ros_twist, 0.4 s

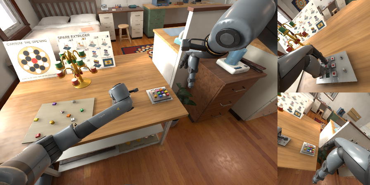R 493 -154 1142, 0 0 -100, 100 0 0, 96, tips 17 -13 122, 29 106 124, 6 107 125, -18 107 121. L 602 169 838, 6 3 -100, -81 -58 -6, 1, tips 17 -33 124, 24 -56 125, 6 -44 72, -13 -40 64. Camera 131 5 1405, 69 5 -72, 7 -100 0

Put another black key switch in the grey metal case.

right_twist: {linear: {x: 0.000, y: 0.000, z: 0.000}, angular: {x: 0.00, y: 0.00, z: 0.00}}
right_gripper: {position: 0.096}
right_thumb: {thumb_x: 0.000, thumb_y: 0.000, thumb_z: 0.000}
right_index: {index_x: 0.000, index_y: 0.000, index_z: 0.000}
right_middle: {middle_x: 0.000, middle_y: 0.000, middle_z: 0.000}
right_ring: {ring_x: 0.000, ring_y: 0.000, ring_z: 0.000}
left_twist: {linear: {x: 0.000, y: 0.002, z: -0.008}, angular: {x: 0.00, y: 0.00, z: 0.00}}
left_gripper: {position: 0.000}
left_thumb: {thumb_x: 0.000, thumb_y: 0.000, thumb_z: 0.000}
left_index: {index_x: 0.000, index_y: 0.000, index_z: 0.000}
left_middle: {middle_x: 0.000, middle_y: 0.000, middle_z: 0.000}
left_ring: {ring_x: 0.000, ring_y: 0.000, ring_z: 0.000}
